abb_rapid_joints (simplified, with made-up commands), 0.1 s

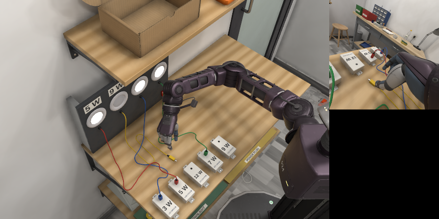R joints 66 58 -59 94 115 -68 -31, 482 -163 92, -17 27 -95, 44 88 17, 22, tips 12 16 104, 13 63 105, 5 36 62, -8 33 55, -18 33 50. Torso joints 599. Base. Camera 531 448 1132, -2 -59 -81, -100 2 1
MoveAbsJ [65.8,57.8,-58.7,94.1,115.3,-68.3,-31.3], v10, fine, tool0;
g_MoveTo 21.6;
Set_thumb [12.4,15.7,104.4];
Set_index [12.8,63.3,105.4];
Set_middle [5.0,36.4,62.4];
Set_ring [-8.1,33.5,55.2];
Set_little [-17.5,32.6,50.3];
Set_torso [599.0];
Set_base [0.0,0.0,0.0];

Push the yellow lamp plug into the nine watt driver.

MoveAbsJ [66.3,52.8,-62.2,84.6,113.7,-71.0,-23.0], v400, fine, tool0;
g_MoveTo 21.7;
Set_thumb [12.6,15.8,104.4];
Set_index [12.7,63.7,105.5];
Set_middle [4.7,36.8,62.2];
Set_ring [-8.1,33.5,55.5];
Set_little [-17.3,32.5,50.4];
Set_base [0.1,0.1,0.0];
